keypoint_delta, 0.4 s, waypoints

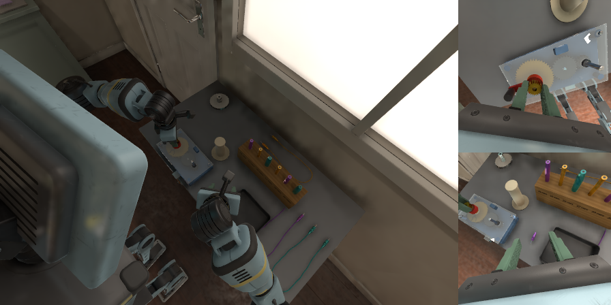R -10 642 188, 10 81 58, 99 -1 -16, 56. L -201 708 399, -1 100 0, 13 0 -99, 26. Base. Camera 1574, 1 90 44, 100 -2 0

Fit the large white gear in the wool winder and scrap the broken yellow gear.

R501500500498499501498500501 L500496500509501532490500469 B500500500
